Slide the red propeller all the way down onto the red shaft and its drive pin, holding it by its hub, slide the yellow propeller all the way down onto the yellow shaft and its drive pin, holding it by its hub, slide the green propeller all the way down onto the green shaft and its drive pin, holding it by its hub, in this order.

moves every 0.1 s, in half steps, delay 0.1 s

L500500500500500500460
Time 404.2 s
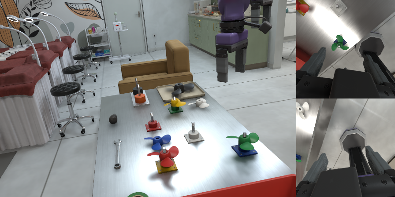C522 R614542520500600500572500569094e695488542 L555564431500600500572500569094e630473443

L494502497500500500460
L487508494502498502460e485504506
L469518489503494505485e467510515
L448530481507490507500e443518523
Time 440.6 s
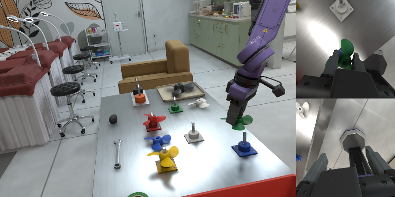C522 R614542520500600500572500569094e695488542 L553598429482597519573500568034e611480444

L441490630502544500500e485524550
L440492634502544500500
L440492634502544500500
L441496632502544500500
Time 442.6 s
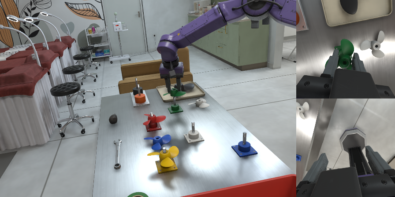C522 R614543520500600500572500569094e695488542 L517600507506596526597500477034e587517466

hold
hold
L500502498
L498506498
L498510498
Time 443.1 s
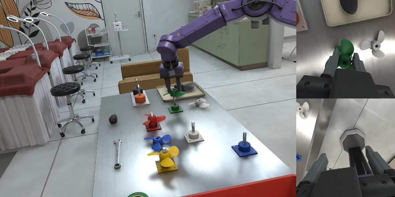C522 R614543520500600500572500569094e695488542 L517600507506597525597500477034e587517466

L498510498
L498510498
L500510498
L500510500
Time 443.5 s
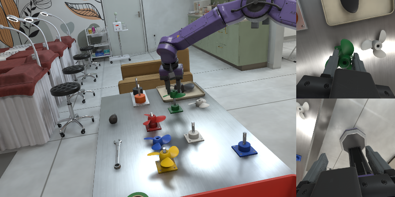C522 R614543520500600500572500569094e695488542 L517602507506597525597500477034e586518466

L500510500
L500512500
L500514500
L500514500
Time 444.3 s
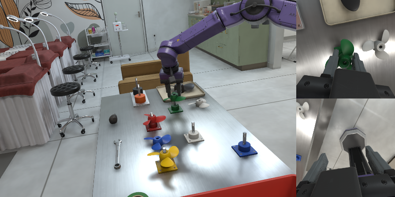C522 R614543520500600500572500569094e695488542 L517606507506596526597500477034e586520466

L500514500
L500514500
L500514500
L500514500
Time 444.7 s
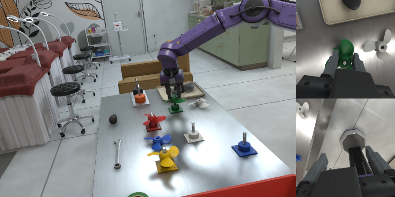C522 R614543520500600500572500569094e695488542 L517608507506597525597500477034e585521466

L500514500
L500514498
L500512498
L500512498
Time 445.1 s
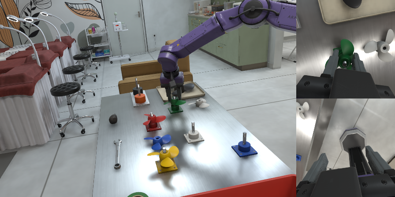C522 R614543520500600500572500569094e695488542 L517611507506596526597500477034e585523466

hold
hold
hold
hold
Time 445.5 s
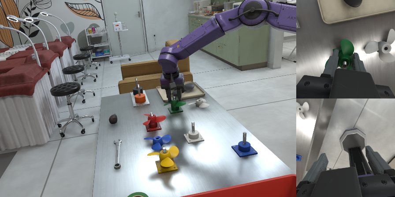C522 R614543520500600500572500569094e695488542 L517612507506596526597500477034e585523466

L500500498500500500510
L500500500500500500509
hold
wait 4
L500490500
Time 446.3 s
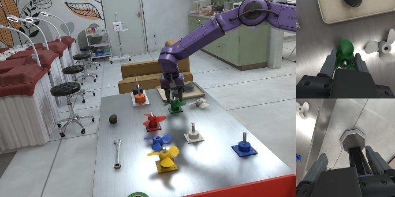C522 R614543520500600500572500569094e695488542 L517612507506596526597500477043e585523466

L500478498
L500456500e511476504
L500436498
L498412489
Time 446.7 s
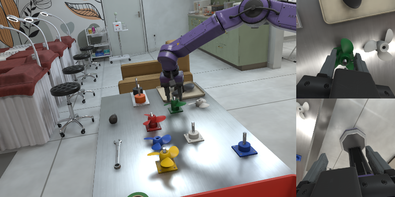C522 R613543520500600500572500569094e695488542 L516606507506596526597500477043e586520466

L496398475
L491402456
L488420441
L487444443
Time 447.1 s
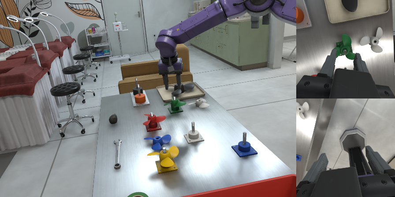C522 R614543520500600500572500569094e695488542 L515591502506596526597500477043e588511463

L489464456
L494482475
hold
hold
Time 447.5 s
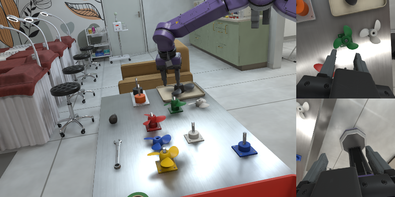C522 R614543520500600500572500569094e695488542 L514587496506596526597500477043e587508459

L500498498
hold
hold
hold
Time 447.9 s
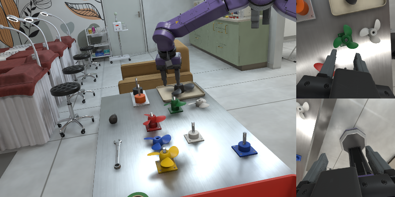C522 R614543520500600500572500569094e695488542 L514587495506596526597500477043e587508459

hold
hold
hold
hold
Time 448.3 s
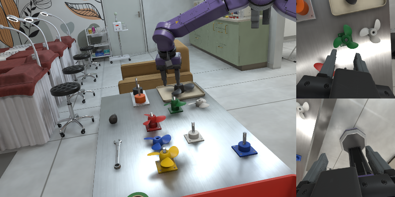C522 R614543520500600500572500569094e695488542 L514587496506596526597500477043e587508459

done
